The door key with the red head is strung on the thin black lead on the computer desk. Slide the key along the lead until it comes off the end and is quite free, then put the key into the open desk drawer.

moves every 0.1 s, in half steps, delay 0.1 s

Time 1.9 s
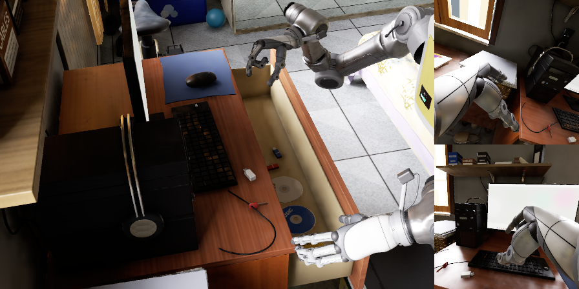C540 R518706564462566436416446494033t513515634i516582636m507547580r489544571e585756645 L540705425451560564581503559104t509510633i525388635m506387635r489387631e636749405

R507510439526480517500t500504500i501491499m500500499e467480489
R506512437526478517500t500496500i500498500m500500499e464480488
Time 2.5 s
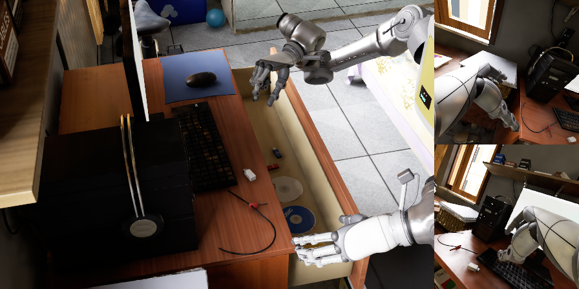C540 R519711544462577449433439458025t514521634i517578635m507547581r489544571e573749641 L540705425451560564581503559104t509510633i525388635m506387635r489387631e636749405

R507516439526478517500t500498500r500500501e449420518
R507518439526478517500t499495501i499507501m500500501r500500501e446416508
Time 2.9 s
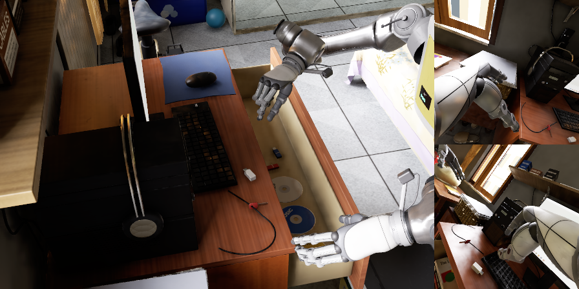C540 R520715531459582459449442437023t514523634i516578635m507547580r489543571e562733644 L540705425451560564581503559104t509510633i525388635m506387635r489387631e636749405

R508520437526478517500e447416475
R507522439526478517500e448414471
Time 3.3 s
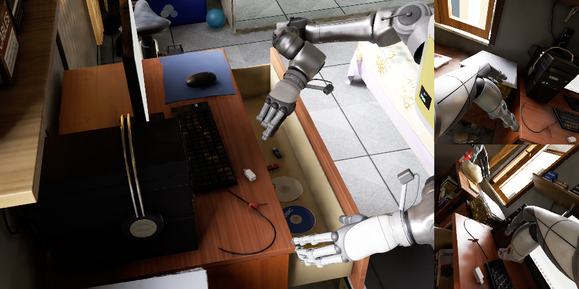C540 R521721518454583469467451419023t514523634i516578635m507547580r489543571e551715639 L540705425451560564581503559104t509510633i525388635m506387635r489387631e636749405

R507524439526478515500e457412446
R507526441526478517500e461412439
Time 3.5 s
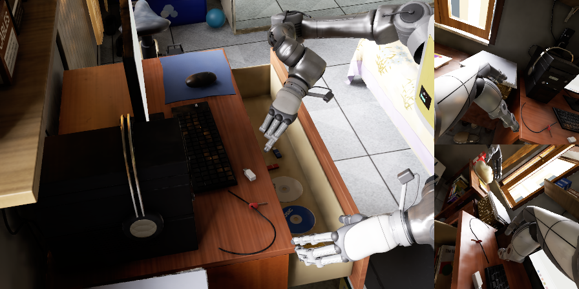C540 R521724511452583474476458412023t514523634i516578635m507547580r489543571e546706634 L540705425451560564581503559104t509510633i525388635m506387635r489387631e636749405

R506526443526478517500e467416436
R505530450526480517500e474418430
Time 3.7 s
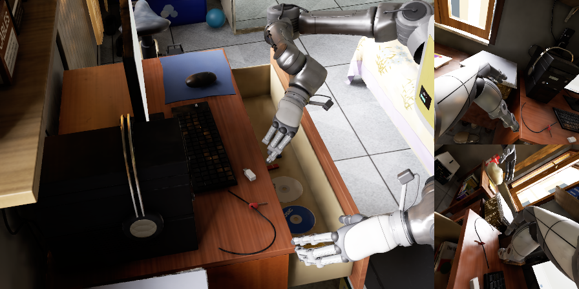C540 R522727505448583478486466407023t514523634i516578635m507547580r489543571e541697628 L540705424451560564581503559104t509510633i525388635m506387635r489387631e636749405

R504534456526480517500e480414429
R502540465528478514500e486420429
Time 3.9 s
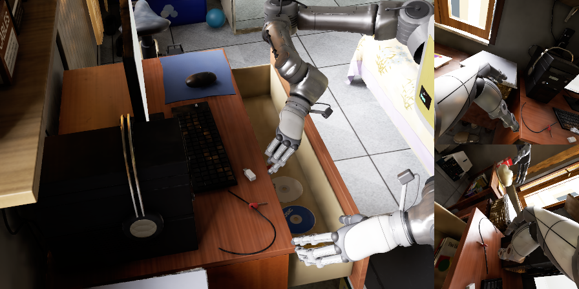C540 R522731500444581482494475403023t514523634i516578635m507547580r489543571e538688620 L540705424451560564581502559104t509510633i525388635m506387635r489387631e636749405

R498542472526480515500e492428436
R498542480524482515500e496438437
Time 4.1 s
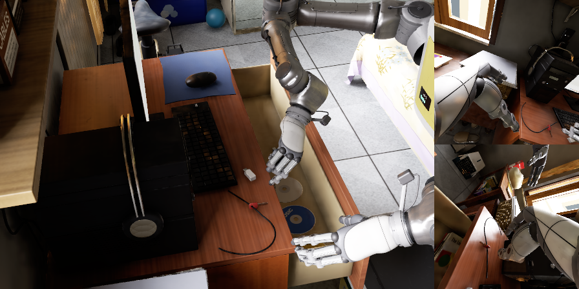C540 R521735496441580486503485401023t514523634i516578635m507547580r489543571e537680613 L540705424451559564581502559104t509510633i525388635m506387635r489387631e636750405

R497540488521484512500e499456449
R499528494514488507500e501468459
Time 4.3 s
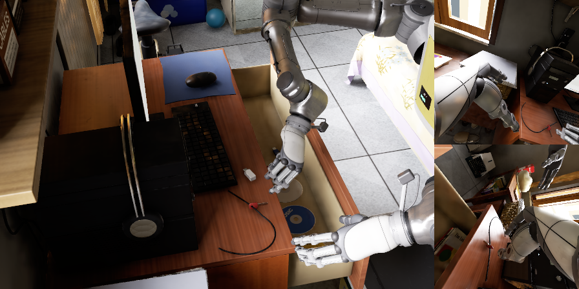C540 R521740494437577489510494401023t514523634i516578635m507547580r489543571e536673606 L540705424451559564581503559104t509510633i525388635m506387635r489387631e636749405

R500518498507492505500e502478471
R500508502e501492485
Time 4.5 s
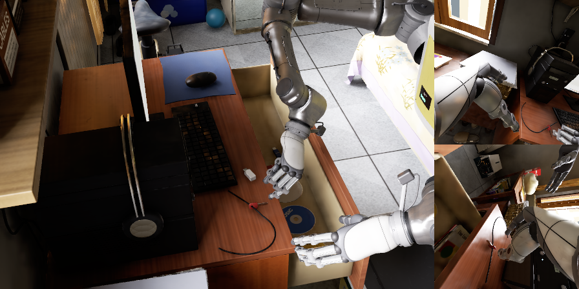C540 R520743493436576490514499401023t514523634i516578635m507547580r489543571e536669602 L540705424451559564581503559104t509510633i525388635m506387635r489387631e636749405

R502500502e500500492
R502498502500500500500e500500498
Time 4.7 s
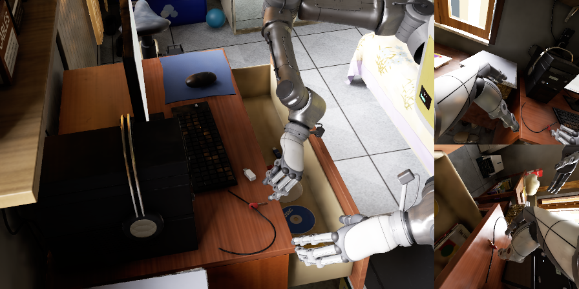C540 R520743493436576490515500401023t514523634i516578635m507547580r489543571e537668601 L540705425451559564581503559104t509510633i525388635m506387635r489387631e636749405

R502498502e500502498
Re500502498
hold
R500502502t501504500i500497500
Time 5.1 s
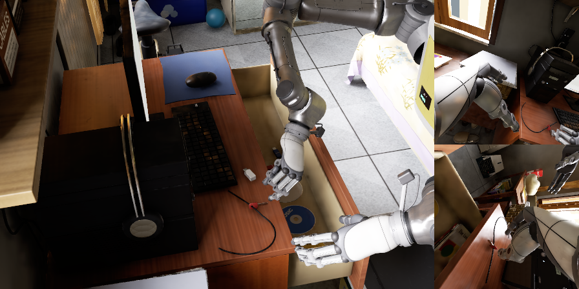C540 R520743493436576490515500401023t514523634i516578635m507547580r489543571e537668601 L540705424451559564581502559104t509510633i525388635m506387635r489387631e636749405

R498514500500496500500t501506500i500495500e500494492
R496526501500494500500i500495500e502484481
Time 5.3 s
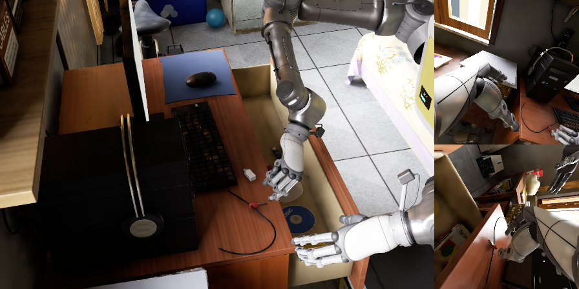C540 R520744493436576490515500401021t514525634i516577635m507547580r489543571e537668600 L540705424451559564581503559104t509510633i525388635m506387635r489387631e636749405

R492532502500494500500t501505500i500495500e501486479
R491534504500494500500t501504500i500495500e501492479
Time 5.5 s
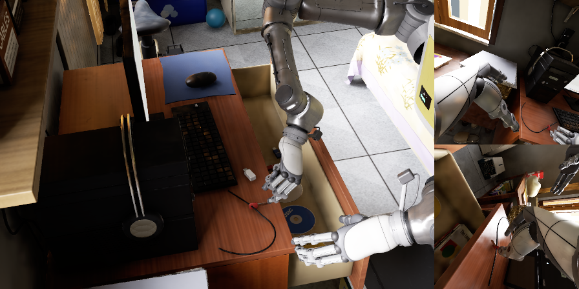C540 R519748493436576488518500402015t515528634i516574635m507547580r489543571e537667599 L540705424451559564581503559104t509510633i525388635m506387635r489387631e636749405

R493532504t501504500i500495500e501494477
R494526501500498500500t500504500i500495500e501496475
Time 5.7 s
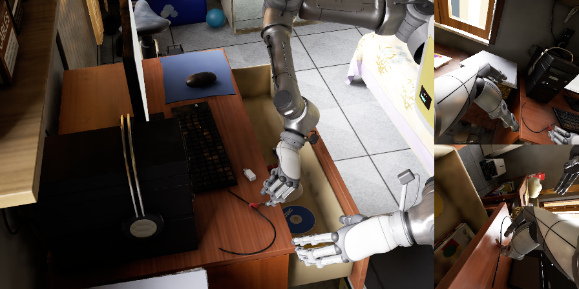C540 R518752493436576487520500402011t515531634i516571636m507547580r489543571e537666597 L540705424451559564581502559104t509510633i525388635m506387635r489387631e636749405

R494522499t500504500i500495500e499498480
R496516501t501504500i501494500
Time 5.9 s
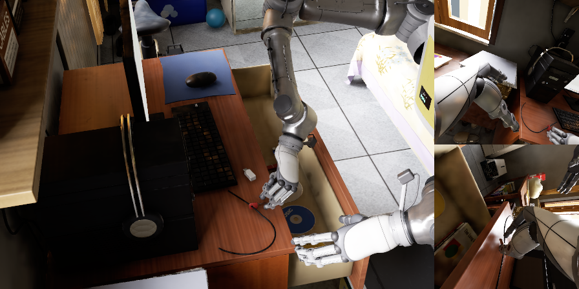C540 R517754493436576487520500402007t516533634i517568636m507547580r489543571e537665595 L540705424451559564581503559104t509510633i525388635m506387635r489387631e636749405

R498508502t501504500i501494500
Rt501504500i501494500
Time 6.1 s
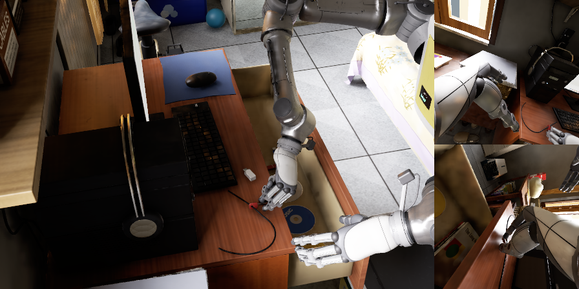C540 R516756493436576487520500402003t516536634i517564636m507547580r489543571e537665594 L540705424451559564581503559104t509510633i525388635m506387635r489387631e636749405

Rt500504500i500494500
Rt501504500i501494500
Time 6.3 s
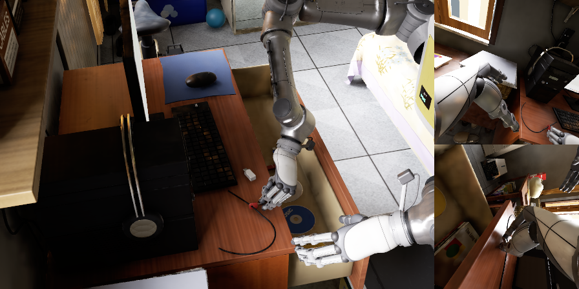C540 R516756493436576487520500402000t517538634i518561636m507547580r489543571e537666594 L540705425451559564581503559104t509510633i525388635m506387635r489387631e636749405

R502498502t501504500i501495499
Rt501504500
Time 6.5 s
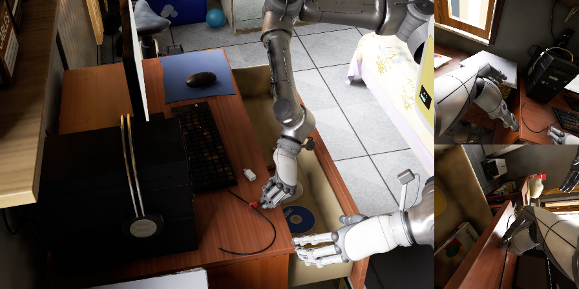C540 R516756493436576487520500402000t517540634i518558636m507547580r489543571e537666594 L540705424451559564581503559104t509510633i525388635m506387635r489387631e636749405

Rt500502499i500496499
Rt501510496i502488496m500500498r500500498
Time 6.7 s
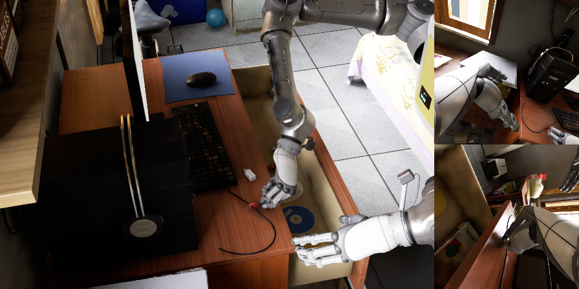C540 R516756493436576487520500402000t517541635i518557636m507547580r489543571e537666594 L540705424451559564581503559104t509510633i525388635m506387635r489387631e636749405

R503496503t502517493i504480492m500500496r500500497
Rt502521491i504478490r500500497
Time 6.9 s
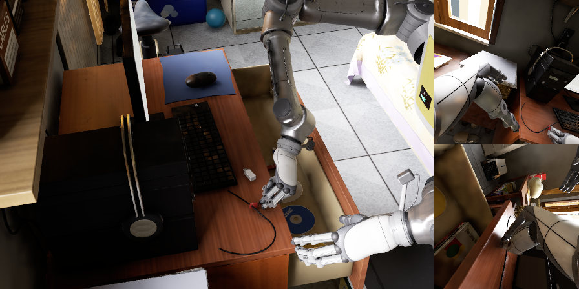C540 R516756493436576487520500402000t517542634i518555636m507547579r489543570e537666594 L540705424451559564581503559104t509510633i525388635m506387635r489387631e636749405

Rt502520492m500500497r500500497
Rt502520492m500500497r500500497
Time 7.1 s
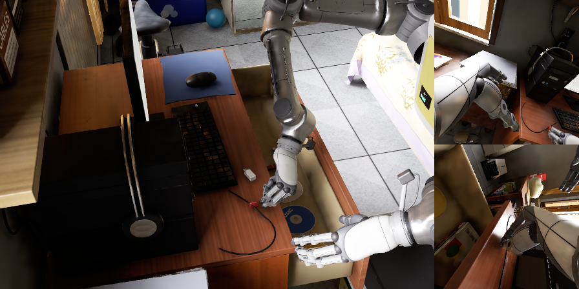C540 R517756493436576487520500402000t517542634i518555635m507547577r489544568e537665594 L540705424451559564581503559104t509510633i525388635m506387635r489387631e636749405

Rt502520492m500500497r500500497
Rt502520492m500500497r500501497
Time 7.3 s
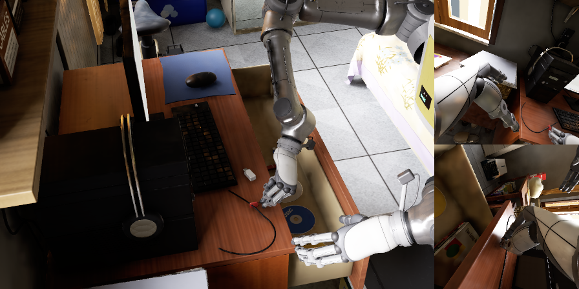C540 R517756493436576487520500402000t517542634i518555635m507547575r489544566e537665594 L540705424451559564581503559104t509510633i525388635m506387635r489387631e636749405

R503498503500496500500t502520492m500500497r500501497
R501498506500490500500t502520492m500500497r500501497
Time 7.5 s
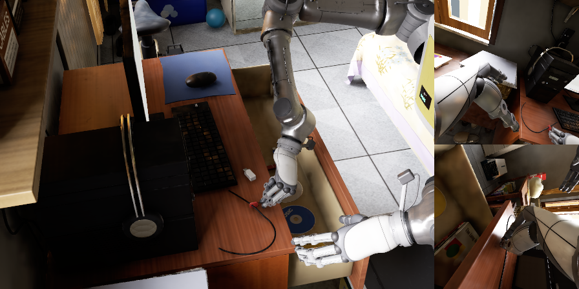C540 R517756493436576487521500402000t517542634i518555635m507547573r489544564e537665594 L540705424451559564581503559104t509510633i525388635m506387635r489387631e636749405

R498498509500484500500t502520492m500500497r500501497
R496498511500480500500t502520492m500501497e507468496
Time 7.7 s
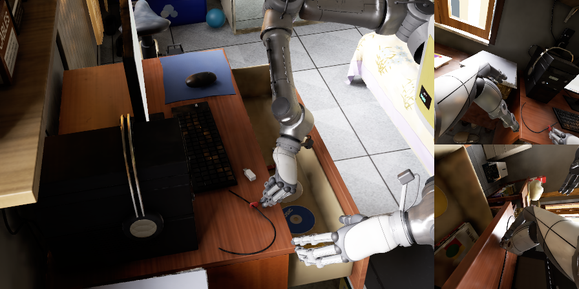C540 R517756493437576484525500403000t517542634i518555635m507547571r489545562e537664594 L540705424451559564581503559104t509510633i525388635m506387635r489387631e636749405

R497496513500474500500t502520492r500501499e511456485
R495496515500468500500t502520492m500501498r500501499e512454483
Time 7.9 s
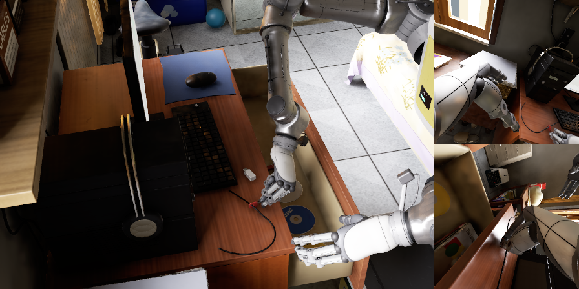C540 R516756494438576479533500406000t517542634i518555635m507548569r489545561e538662594 L540705425451559564581503559104t509510633i525388635m506387635r489387631e636749405

R493496516500466500500t502520492
R490496519500466498500t502520492
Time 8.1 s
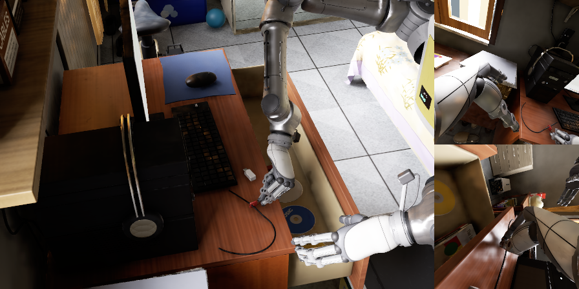C540 R516755495441576471545500410000t517542634i518555635m507548568r489546560e539657593 L540705424451559564581503559104t509510633i525388635m506387635r489387631e636749405

R488496521500468498500t502520492
R485498522500470500500t502520492
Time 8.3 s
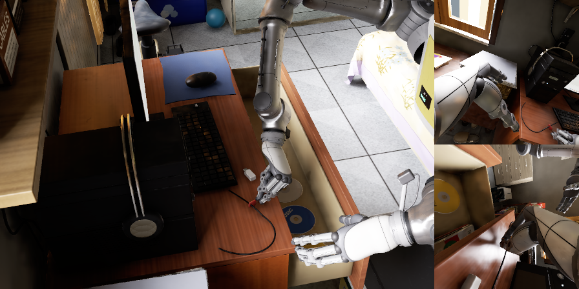C540 R514755497446576464555500417000t517542634i518555635m507548567r489546560e540653592 L540705424451559564581503559104t509510633i525388635m506387635r489387631e636749405

R478496528500480500500t502520492
R471494533500490500500t502520492
